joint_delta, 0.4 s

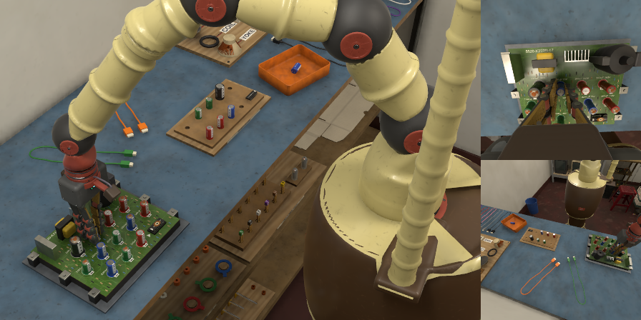R joints -21 35 31 79 -1 34 29, 616 226 815, 1 0 -100, -13 -99 0, 16. Torso joints 245. Camera -86 982 1961, 31 -66 -69, -90 -44 1

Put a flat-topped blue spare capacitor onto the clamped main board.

R500512502493499494501484
